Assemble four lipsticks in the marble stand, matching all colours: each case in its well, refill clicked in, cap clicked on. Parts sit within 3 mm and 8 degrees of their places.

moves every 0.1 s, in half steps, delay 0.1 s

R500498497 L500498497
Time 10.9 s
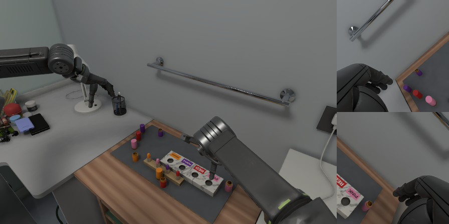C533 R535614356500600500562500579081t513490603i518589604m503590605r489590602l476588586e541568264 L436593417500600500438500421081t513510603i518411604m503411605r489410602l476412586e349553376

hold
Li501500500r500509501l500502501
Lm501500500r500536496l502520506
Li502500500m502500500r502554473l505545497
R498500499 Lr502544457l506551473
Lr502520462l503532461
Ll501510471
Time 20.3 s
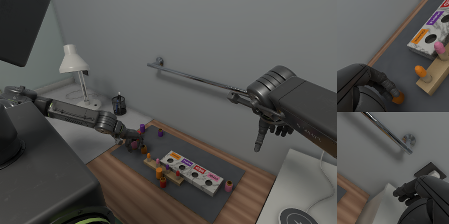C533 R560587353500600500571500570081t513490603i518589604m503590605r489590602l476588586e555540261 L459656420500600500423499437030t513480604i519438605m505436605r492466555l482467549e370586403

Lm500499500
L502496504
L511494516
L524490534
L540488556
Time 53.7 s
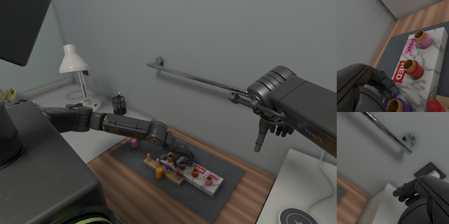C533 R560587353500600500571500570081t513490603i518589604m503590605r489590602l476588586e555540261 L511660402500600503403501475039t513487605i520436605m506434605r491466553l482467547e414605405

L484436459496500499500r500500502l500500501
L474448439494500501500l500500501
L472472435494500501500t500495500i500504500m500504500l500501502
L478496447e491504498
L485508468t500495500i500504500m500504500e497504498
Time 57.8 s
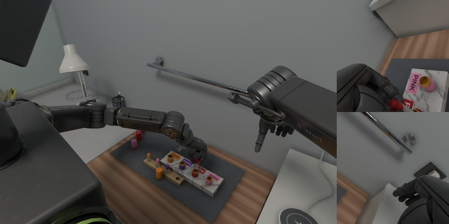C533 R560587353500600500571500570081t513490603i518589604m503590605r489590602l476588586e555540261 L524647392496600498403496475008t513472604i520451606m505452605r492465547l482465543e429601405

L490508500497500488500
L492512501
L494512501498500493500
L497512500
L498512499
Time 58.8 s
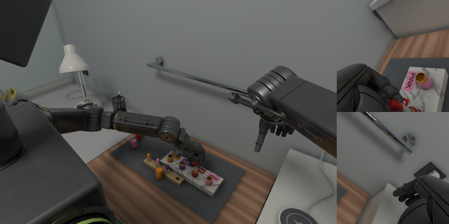C533 R560587353500600500571500570081t513490603i518589604m503590605r489590602l476588586e555540261 L523651392502600496403501475008t513472604i520451606m505451605r492464547l482465543e425604404

L498514499
L498514499
L498512499
hold
hold
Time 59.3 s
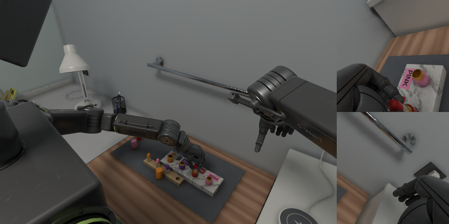C533 R560587353500600500571500570081t513490603i518589604m503590605r489590602l476588586e555540261 L523655392502600496403501475008t513472604i520451606m505452605r492464547l482465543e425605403

hold
L497506500t502487496i499509497
L497512500m500505498
L497514500t502484495i498510496
L498516499t502482494i497510496m500506498
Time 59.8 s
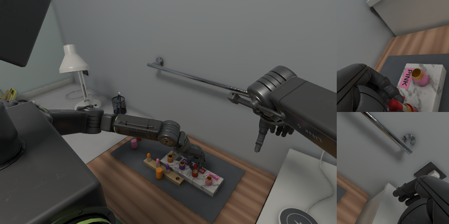C533 R560587353500600500571500570081t513490603i518589604m503590605r489590602l476588586e555540261 L523655392502600496403501475007t513472604i521452606m505452604r492464547l482465543e425606403

L498516499t502481492i497511495m499507497
hold
hold
hold
hold
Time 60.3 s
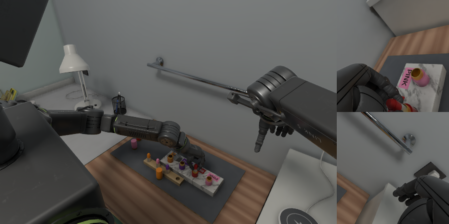C533 R560587353500600500571500570081t513490603i518589604m503590605r489590602l476588586e555540261 L523655392503600496403502475006t512471603i520452605m504452604r492464547l482465543e426606403

L496518499t504476490i498514494m500510496
L496522499t505474489i497515494
L496524499t504474488i497513494m500512494
L496526499
hold
hold
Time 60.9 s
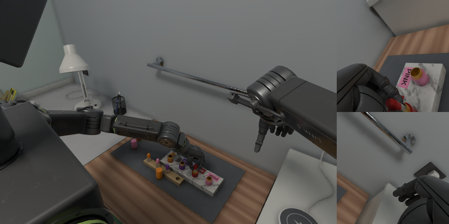C533 R560587352500600500571500570081t513490603i518589604m503590605r489590602l476588586e555540261 L523656392503600497403502475006t512470603i520452605m504452604r492464547l482465543e426606402

L497510500t503480492i498510496m500509496
L497498500t501493498i499504499m500503499
L498496499t500501500i500499500m500499500
Lt500502500
Lt500502500i500498500m500498500
Lt500502500i500498500m500497500
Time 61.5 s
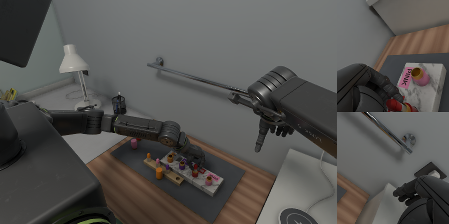C533 R561587353500600500572500570081t513490603i518589604m503590605r489590602l476588586e555540261 L523656392502600496403501475010t512473604i520450605m504451604r492464547l482465543e426606403

Lt500505500i500493500m500493500r500501501l500500501
Lt501506500i500493500m501493501r500502503l500501503
Lt501504501r500501505l500501502
Ll501501504
L497490500r500500502l500500503
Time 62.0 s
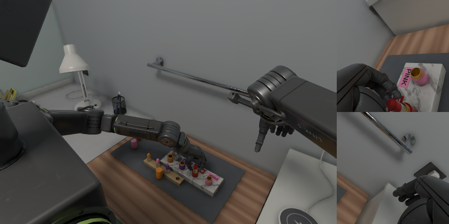C533 R560587353500600500571500570081t513490603i518589604m503590605r489590602l476588586e555540261 L523656392502600496403501475023t512479604i520443605m505443605r492466550l481466545e425606403

L497474500m500499500r500500502
L493452499500504500500
L486430502500508500500r500500502l500500501
L474430505503518500500r500500503l501501502
L458450505503530500500e462460529
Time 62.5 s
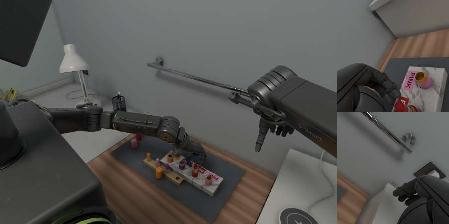C533 R560587353500600500571500570081t513490603i518589604m503590605r489590602l476588586e555540261 L522648392502600496403501478024t512479605i520442605m505442605r492466554l481466549e424602406

L447476509503542500500
L440496512502548501500
L439508513502548501500
L440514512500548500500
L441518510500550500500
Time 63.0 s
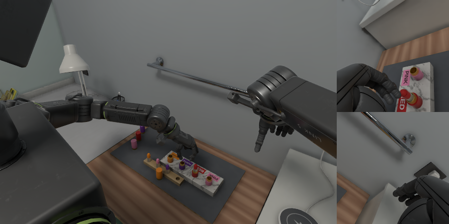C533 R560587353500600500571500570081t513490603i518589604m503590605r489590602l476588586e555540261 L512644395501600498400501504024t512479605i520442605m505442605r492466556l482467550e415597409

L441520510503550500500
L441520510503548500500
L444522510503548500500
L453524509502542501500
L465524506502532501500
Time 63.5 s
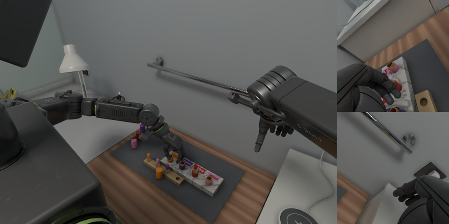C533 R560587353500600500571500570081t513490603i518589604m503590605r489590602l476588586e555540261 L500648397501600499407501538024t512479605i520442605m505442605r492466556l482467550e406594411

L478520503
L489512501500510500500
L494506501500504500500
hold
hold
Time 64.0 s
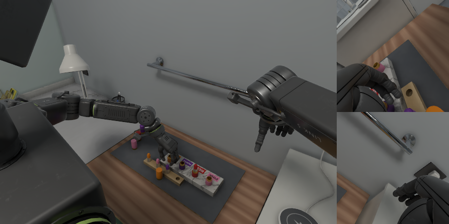C533 R560587353500600500571500570081t513490603i518589604m503590605r489590602l476588586e555540261 L496652398500600500414500551024t512479605i520442605m505442605r492466556l482467550e404595410

hold
L497514498
L497528498
L497542498
L497544498t500497500i499502500m500502500
L497538498t500494500i499504500m500504500
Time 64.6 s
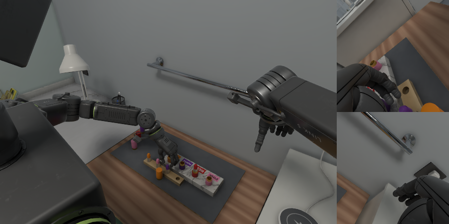C533 R560587353500600500571500570081t513490603i518589604m503590605r489590602l476588586e555540261 L496656398500600500414500551024t512479605i520442605m505442605r492466556l482467550e404597410

L498526499i500504500m500504500
L498514499t500495500i500504500m500504500
Lt500495500i500504500m500504500
L498502499t500495500i500504500m500504500
Lt500497500i500504500m500504500
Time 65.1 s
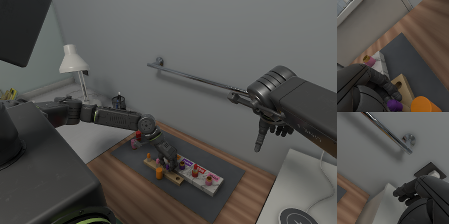C533 R560587353500600500571500570081t513490603i518589604m503590605r489590602l476588586e555540261 L495661398500600500414500551011t512472605i520448605m505448605r492466556l482467550e405599408

Lt500498499i500501500m501500500
Lt501492497i499502499m500502499r500500499l500500499
Lt502486495i499505498m500504498r500500497l500500498
Lt502484494i499507497m499507497l501500498
L500492497l501500498
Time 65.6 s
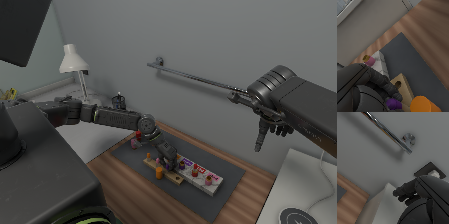C533 R560587353500600500571500570081t513490603i518589604m503590605r489590602l476588586e555540261 L495661398500600500414500551008t513470604i520449605m505449605r492466554l482467549e405599408

L500478497t501486495m500507497r500500498l501500498
L507454501r500500498l500500498
L522428504r500500498l500500498e517470514
L545418510
L572426518r500500498l500500498
